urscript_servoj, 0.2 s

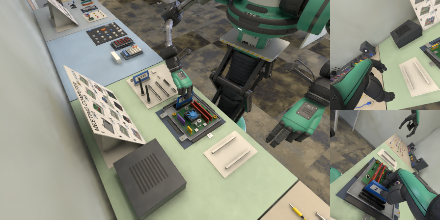R joints 34 48 -53 107 79 -54 -44, 399 -74 76, 7 9 -99, 14 98 10, 0, tips 15 39 123, 23 54 125, 6 54 125, -10 43 56, -22 41 51. L joints -6 57 12 129 49 -79 26, 413 329 212, 0 -1 -100, -100 1 0, 68, tips 16 -5 125, 23 -88 126, 6 -89 126, -10 -40 66, -21 -39 59. Torso joints 380. Base. Camera 846 295 703, -39 -47 -79, -72 69 -5
servoj([0.5868, 0.8338, -0.9272, 1.8735, 1.3823, -0.9483, -0.7659]) # right
rq_move(254) # right
set_thumb([0.015, 0.039, 0.123]) # right
set_index([0.023, 0.054, 0.125]) # right
set_middle([0.006, 0.054, 0.125]) # right
set_ring([-0.010, 0.043, 0.056]) # right
set_little([-0.022, 0.041, 0.051]) # right
servoj([-0.1108, 1.0024, 0.2152, 2.2563, 0.8590, -1.3729, 0.4618]) # left
rq_move(73) # left
set_thumb([0.016, -0.005, 0.125]) # left
set_index([0.023, -0.088, 0.126]) # left
set_middle([0.006, -0.089, 0.126]) # left
set_ring([-0.010, -0.040, 0.066]) # left
set_little([-0.021, -0.039, 0.059]) # left
set_torso([0.380])
set_base([0.000, 0.000, 0.0000])

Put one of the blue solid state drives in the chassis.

servoj([0.6008, 0.8069, -0.9275, 1.8196, 1.4294, -0.9812, -0.7845]) # right
rq_move(255) # right
set_thumb([0.020, 0.079, 0.099]) # right
set_index([0.019, 0.032, 0.113]) # right
set_middle([0.004, 0.033, 0.112]) # right
set_ring([-0.011, 0.043, 0.056]) # right
set_little([-0.021, 0.041, 0.051]) # right
servoj([-0.1120, 1.0021, 0.2165, 2.2569, 0.8591, -1.3730, 0.4616]) # left
rq_move(74) # left
set_thumb([0.015, -0.005, 0.125]) # left
